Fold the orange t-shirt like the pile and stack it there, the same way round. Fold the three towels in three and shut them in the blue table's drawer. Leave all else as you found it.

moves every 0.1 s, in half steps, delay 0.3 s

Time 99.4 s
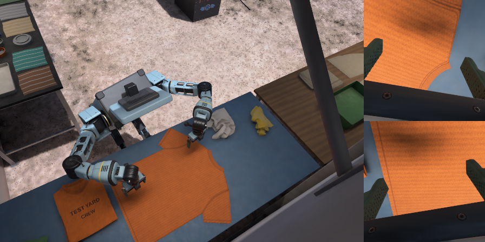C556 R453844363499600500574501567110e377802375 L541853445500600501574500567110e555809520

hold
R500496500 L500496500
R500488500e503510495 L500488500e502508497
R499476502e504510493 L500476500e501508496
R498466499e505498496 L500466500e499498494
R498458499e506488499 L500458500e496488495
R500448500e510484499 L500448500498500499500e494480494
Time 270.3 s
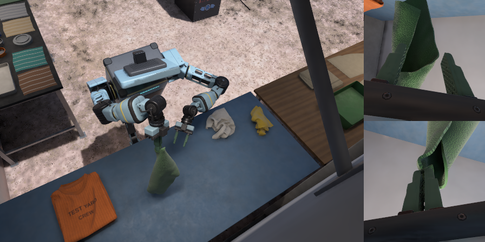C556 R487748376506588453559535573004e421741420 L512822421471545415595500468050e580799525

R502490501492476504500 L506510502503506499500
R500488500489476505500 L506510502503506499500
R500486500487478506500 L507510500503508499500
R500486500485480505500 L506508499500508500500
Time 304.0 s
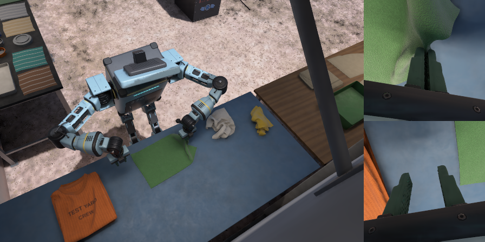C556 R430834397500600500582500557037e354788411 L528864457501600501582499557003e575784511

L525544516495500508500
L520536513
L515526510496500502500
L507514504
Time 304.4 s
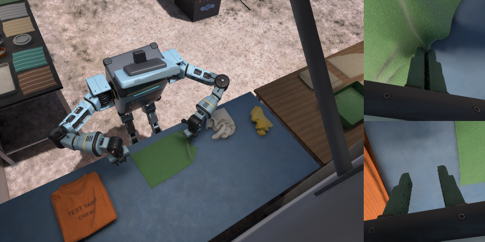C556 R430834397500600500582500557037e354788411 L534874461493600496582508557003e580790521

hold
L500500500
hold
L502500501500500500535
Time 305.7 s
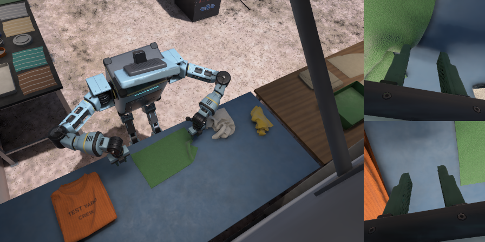C556 R430834397500600500582500557037e354788411 L542872467498600499582502557038e582790529

L488452514505500503500
L485452519505500503500
L483458522505500503500
L480458523505500503500
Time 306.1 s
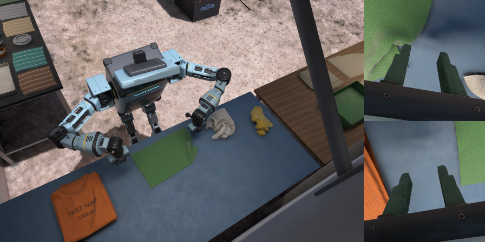C556 R430834397500600500582500557037e354788411 L541861468498600502582500557038e582784529

L478462526505500503500
L475462527505500503500
L477466528
L480474523503500502500
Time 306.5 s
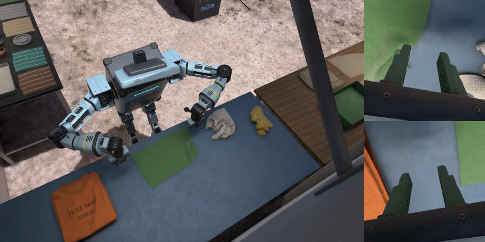C556 R430834397500600500582500557037e354788411 L537851473496600506582500557038e582780532

L483482518
hold
L498498503
L500500500
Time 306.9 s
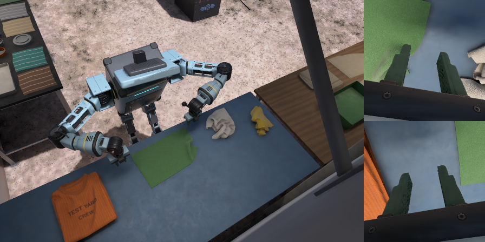C556 R430834397500600500582500557037e354788411 L533845478494600508582500557038e583777534

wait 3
B500502500
B501506500
B501513501
B502520501
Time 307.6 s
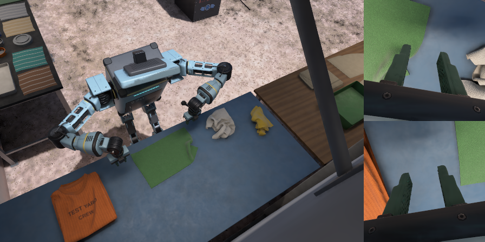C556 R430834397500600500582500557037e354788411 L532844479494599508582500557038e583777534

B502526501
B502530501
B503533502
B503534502
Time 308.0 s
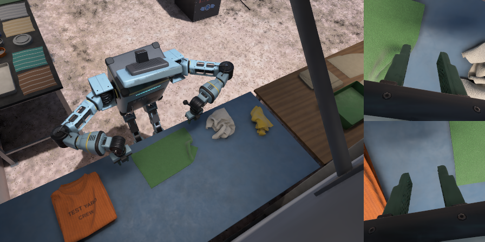C556 R434834399500600500582500557037e359788413 L536844481494599508582500557038e587777537

B503533501
B503530501
B502527501
B501522501
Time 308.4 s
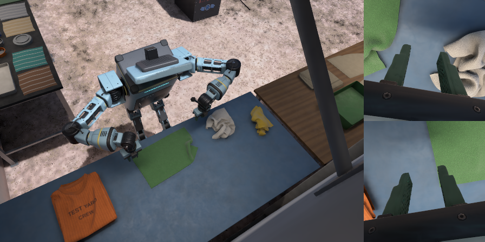C556 R448834405500600500582500558037e372788419 L549844488494599508582500558038e600777544

B501516501
B501509501
hold
hold
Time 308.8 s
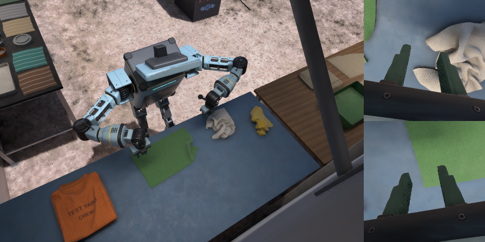C556 R459834411500600500582500558037e383788424 L560844494494599508581500558038e610777550

hold
hold
hold
hold
